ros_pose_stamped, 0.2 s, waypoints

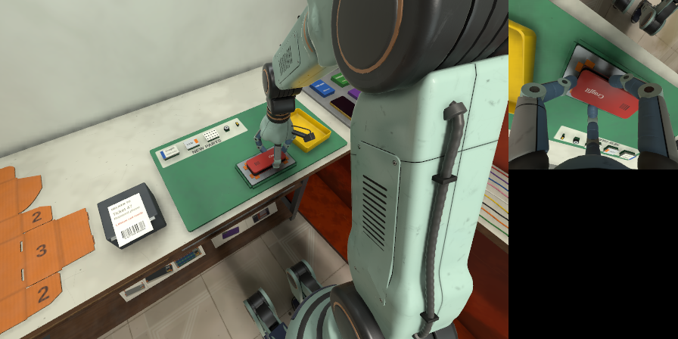R 394 -121 846, 0 0 -100, 0 100 0, 53, tips 0 -35 146, 31 17 146, -30 16 146. Base. Camera 46 171 1384, 50 -32 -81, -53 -84 0
pose: {position: {x: 0.3939, y: -0.1213, z: 0.8464}, orientation: {x: 0.000, y: -1.000, z: 0.002, w: 0.000}}
gripper: {position: 0.0534}
thumb: {thumb_x: 0.0000, thumb_y: -0.0350, thumb_z: 0.1458}
index: {index_x: 0.0307, index_y: 0.0174, index_z: 0.1458}
middle: {middle_x: -0.0298, middle_y: 0.0159, middle_z: 0.1458}
base: {forward: 0.0000, left: 0.0000, turn_left: 0.000}

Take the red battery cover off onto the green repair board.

pose: {position: {x: 0.3941, y: -0.1208, z: 0.8515}, orientation: {x: 0.000, y: -1.000, z: 0.000, w: 0.000}}
gripper: {position: 0.0388}
thumb: {thumb_x: 0.0000, thumb_y: -0.0207, thumb_z: 0.1416}
index: {index_x: 0.0115, index_y: 0.0069, index_z: 0.1390}
middle: {middle_x: -0.0116, middle_y: 0.0067, middle_z: 0.1392}
base: {forward: 0.0001, left: 0.0002, turn_left: 0.000}
